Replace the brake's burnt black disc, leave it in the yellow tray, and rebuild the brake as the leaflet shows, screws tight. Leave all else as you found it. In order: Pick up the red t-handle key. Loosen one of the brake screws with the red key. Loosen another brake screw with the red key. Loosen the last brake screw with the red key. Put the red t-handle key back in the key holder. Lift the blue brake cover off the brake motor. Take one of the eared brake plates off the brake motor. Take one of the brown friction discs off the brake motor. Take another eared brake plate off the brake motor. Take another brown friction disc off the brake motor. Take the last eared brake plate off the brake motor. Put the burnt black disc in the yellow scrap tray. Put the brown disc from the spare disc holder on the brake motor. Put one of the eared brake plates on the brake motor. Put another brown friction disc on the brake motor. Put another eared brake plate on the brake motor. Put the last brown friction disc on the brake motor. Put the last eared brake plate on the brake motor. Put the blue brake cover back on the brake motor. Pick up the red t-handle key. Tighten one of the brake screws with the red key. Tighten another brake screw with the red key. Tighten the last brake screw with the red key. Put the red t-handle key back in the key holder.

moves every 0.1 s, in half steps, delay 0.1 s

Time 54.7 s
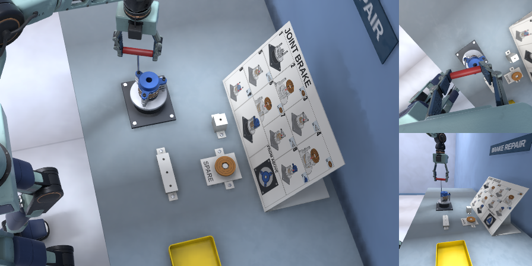C564 R490833465500600500599500489078e427730414

R500488500500500500500
R501478496
R512482477
R523496459
R518500468
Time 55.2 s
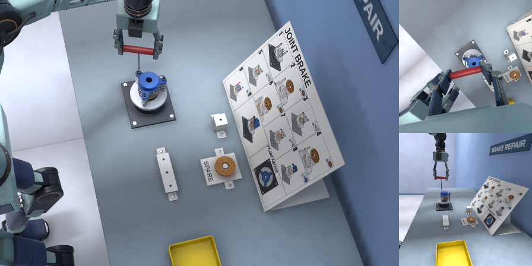C564 R491830463501600500599499489078e426729413

hold
hold
hold
R488500523
R475502540
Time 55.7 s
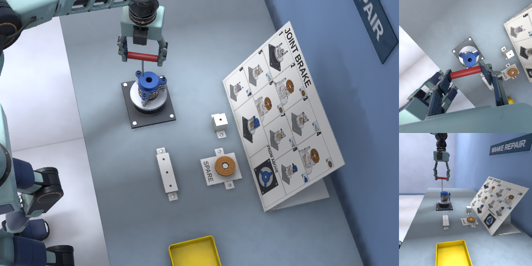C564 R493830460500600500599500489078e426729412

R480512531
R492520510
hold
R500504500
hold
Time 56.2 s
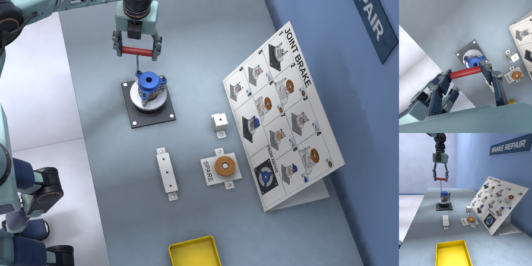C564 R490833465500600500599500489078e426730414

hold
R501502498
R501506498
R500510500
R500512500
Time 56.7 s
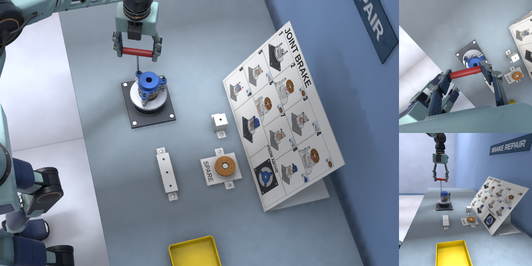C564 R490834465500600500599500489078e427730414

R500510500
hold
hold
R500506500500486500500
R502504501500466500500
R502502501500436500500
